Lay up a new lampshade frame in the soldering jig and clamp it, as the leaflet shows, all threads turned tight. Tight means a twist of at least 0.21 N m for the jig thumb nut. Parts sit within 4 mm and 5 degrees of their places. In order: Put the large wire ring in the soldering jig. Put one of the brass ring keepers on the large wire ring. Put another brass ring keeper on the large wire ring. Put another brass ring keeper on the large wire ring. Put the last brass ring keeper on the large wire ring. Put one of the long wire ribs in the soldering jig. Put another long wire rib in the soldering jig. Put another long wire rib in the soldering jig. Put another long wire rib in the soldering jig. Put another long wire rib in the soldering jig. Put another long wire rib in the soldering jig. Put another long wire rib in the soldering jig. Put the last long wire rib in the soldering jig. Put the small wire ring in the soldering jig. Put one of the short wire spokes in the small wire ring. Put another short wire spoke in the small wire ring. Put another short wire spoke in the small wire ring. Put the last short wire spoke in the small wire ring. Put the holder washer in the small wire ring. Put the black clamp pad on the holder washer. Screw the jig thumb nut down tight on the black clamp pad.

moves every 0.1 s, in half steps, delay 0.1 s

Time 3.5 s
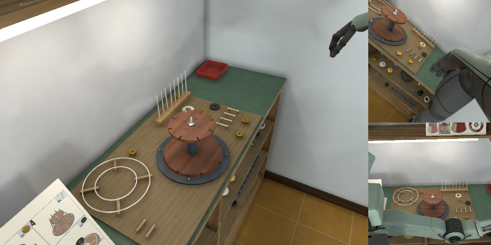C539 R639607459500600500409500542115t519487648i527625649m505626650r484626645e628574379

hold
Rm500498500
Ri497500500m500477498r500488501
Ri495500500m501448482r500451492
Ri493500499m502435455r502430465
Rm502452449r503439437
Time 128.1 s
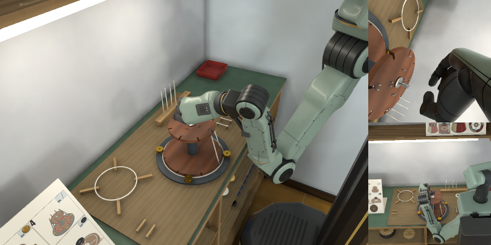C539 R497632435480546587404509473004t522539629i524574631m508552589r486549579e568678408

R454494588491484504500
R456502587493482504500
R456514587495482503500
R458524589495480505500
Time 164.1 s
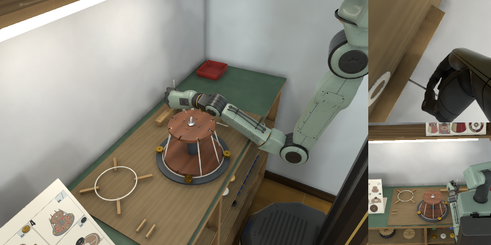C539 R482673513476518596403500476000t522546629i525563631m508553590r486549579e598690434

Rt501502498i501496498m500500496r500500497
hold
Rt501503498m500500496r500500496
Rm500500496r500500497
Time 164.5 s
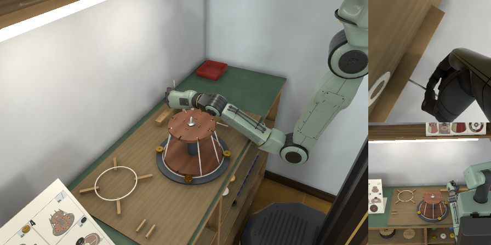C539 R482673513476518596403500476000t522546628i526562631m508553586r486549576e598690434

Rt500503499m500500496r500501497
Rt500504499i500496498m500500496r500501497
hold
Rt501505498i501495497m500500497r500501497
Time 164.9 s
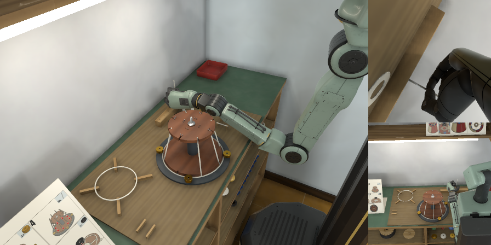C539 R482673513476518596403500476000t522546628i525563631m508553581r486550572e598690434

hold
R500498498t501505497i501494496m500500497r500501497
R499492496
R499472496i501494497m500501497r500501497
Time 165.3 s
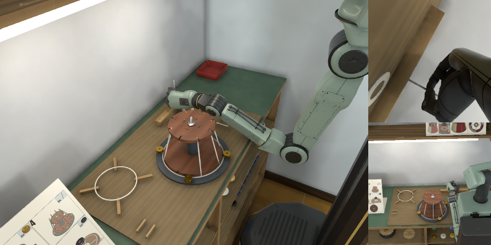C539 R482672512476518596403500476000t522546628i525562631m508553578r486551569e598690434

R500452498
R500436492499498496500
R497426480498496490500
R493426454494492483500
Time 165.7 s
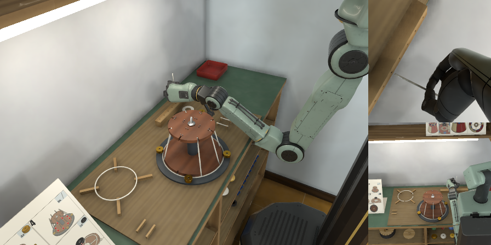C539 R482659510475519595403503474000t522546628i526562631m508554576r486551567e592688436

R488432429492488477500
R485442413492490477500
R481450408491494482500
R478458404490496486500
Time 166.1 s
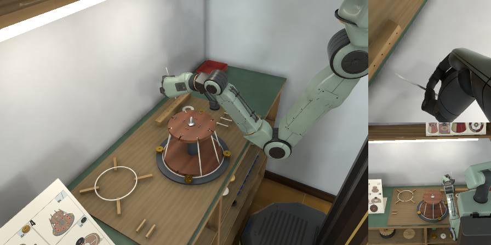C539 R479647492472528592407516467000t522546628i526562631m508554576r486551567e578684436

R475464401491500490500
R477470399490502494500
R476476397491504498500
R479482398490506502500
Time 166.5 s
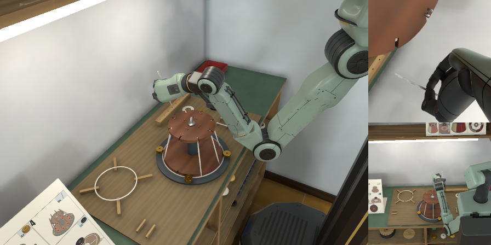C539 R474640470474535590408518466000t522546628i526562631m508554576r486551567e566679428

R480486396491508504500
R482492395491510506500
R484498395492510510500
R489506396493510514500
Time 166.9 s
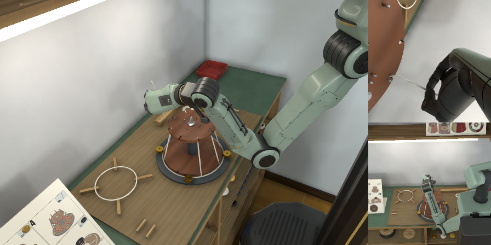C539 R470639447478540589405511472000t522546628i526562631m508554576r486551567e562676416

R495514396494510516500
R501522397494512516500
R506530400496512517500
R514542406498510517500
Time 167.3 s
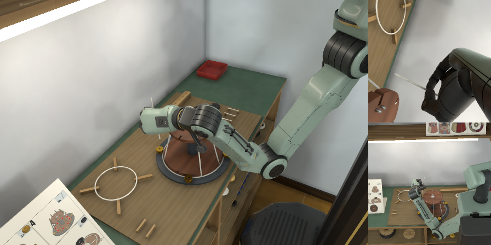C539 R470643424481541589402498481000t522546628i526562631m508554576r486551567e566677405

R524552414500510516500
R536564427500508516500
R544572446501506514500
R550574475502504508500
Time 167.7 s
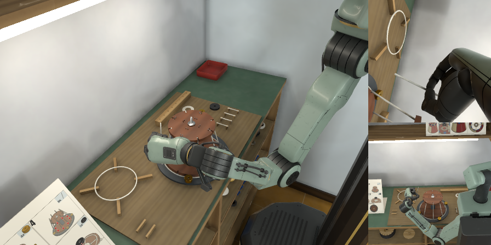C539 R477657408482538591402486487000t522546628i526562631m508554576r486551567e578681402

R548570502501502504500
R536554522
R525534527
R513518517
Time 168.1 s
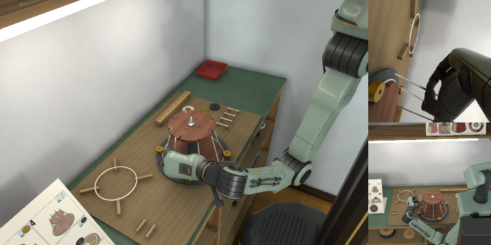C539 R486668411482538591402484487000t522546628i526562631m508554576r486551567e589686408

hold
R500500500
hold
R500498502
R504498507500502502500
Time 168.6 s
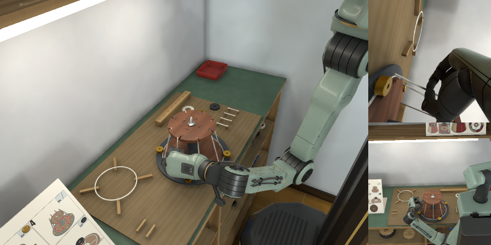C539 R486669411482538591402484488000t522546628i526562631m508554576r486551567e589687409

R505498513499502504500
R508498517
R508500517
R504508509
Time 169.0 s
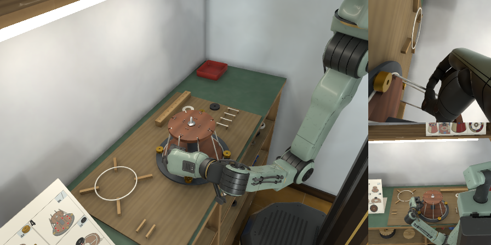C539 R488669414482538591402482488000t522546628i526562631m508554576r486551567e591688411

R500512502
hold
R500502502
hold
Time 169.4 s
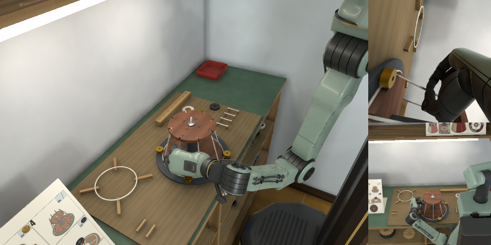C539 R488670415482538591402482488000t522546628i526562631m508554576r486551567e592688411

hold
Rt501504498i501496497
Rt500501499i500499499
R500500500t500499500i500501500
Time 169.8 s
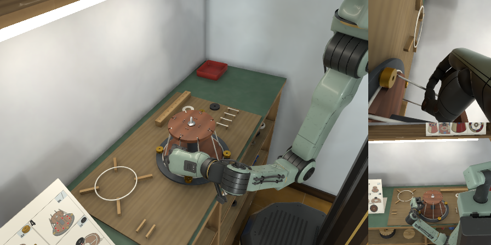C539 R488670415482538591402482488000t522546628i526562631m508554576r486551567e592688411

hold
Rt500499500
Rt500498500i500501500
Rt500496500i499507500m500499505r500498504
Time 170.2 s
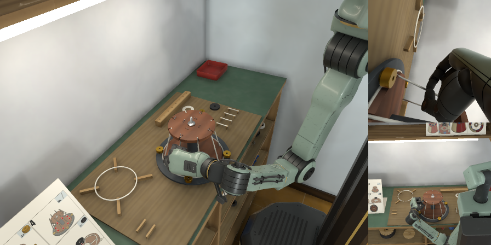C539 R488670415482538591402482489000t522545628i526563631m508554576r486551567e592688411

Rt500492500i498510500m500498508r500499506
Ri498509500m500498509r500499506
Rt500496501i499505500m499500508r500499507
Rt500500501m499501506r500499506
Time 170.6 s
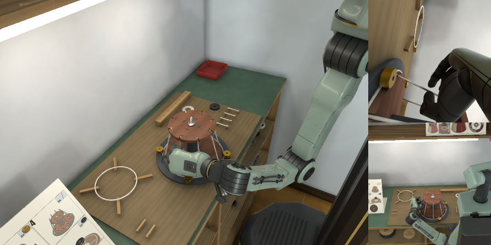C539 R488670415482538591402482488005t522537628i524573631m508551584r486550573e592688411

Rt500502500m500500503r500499505
R500500498m500500502
R501498487
R504494476
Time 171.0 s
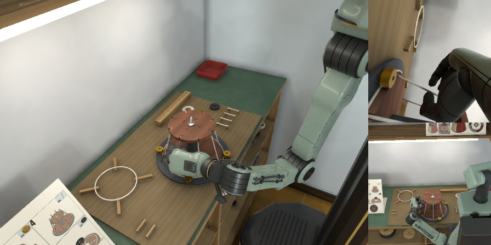C539 R488670414482538591402482489005t522539628i524574631m508552589r486549579e592688411

R505494472
R506496474
R502496485
Rr500500501
